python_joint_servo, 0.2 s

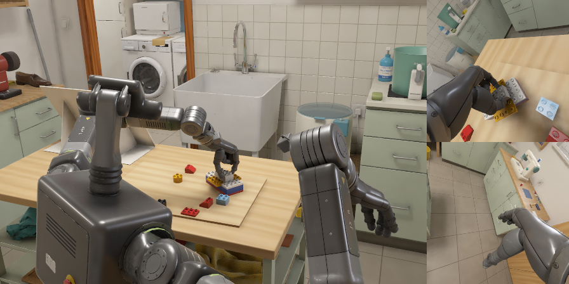R joints 145 89 -78 122 95 -111 42, 330 -407 232, 0 0 -100, 98 -20 0, 96, tips 15 -12 123, 21 106 124, 4 106 125, -13 107 122, -28 104 102. L joints 125 50 -109 104 77 -61 51, 578 205 65, 0 1 -100, -99 15 0, 14, tips 16 -27 124, 16 -68 125, 7 -45 63, -10 -43 55, -22 -42 51. Torso joints 167. Base. Camera -296 -776 687, 60 71 -36, 76 -65 -3
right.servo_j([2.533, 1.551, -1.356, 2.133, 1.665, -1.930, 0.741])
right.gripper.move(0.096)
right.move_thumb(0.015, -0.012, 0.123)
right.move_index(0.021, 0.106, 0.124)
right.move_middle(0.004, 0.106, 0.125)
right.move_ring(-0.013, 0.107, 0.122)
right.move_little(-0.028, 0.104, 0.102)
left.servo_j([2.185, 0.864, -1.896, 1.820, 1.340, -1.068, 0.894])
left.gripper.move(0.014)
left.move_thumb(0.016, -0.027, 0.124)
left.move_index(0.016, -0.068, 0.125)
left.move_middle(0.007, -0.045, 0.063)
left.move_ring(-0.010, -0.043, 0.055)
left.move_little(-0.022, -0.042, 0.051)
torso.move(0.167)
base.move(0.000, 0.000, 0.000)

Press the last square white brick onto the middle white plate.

left.servo_j([2.184, 0.867, -1.895, 1.820, 1.341, -1.064, 0.887])
left.gripper.move(0.000)
left.move_thumb(0.018, -0.047, 0.118)
left.move_index(0.018, -0.049, 0.119)
left.move_middle(0.007, -0.045, 0.062)
left.move_ring(-0.010, -0.043, 0.056)
left.move_little(-0.021, -0.042, 0.051)
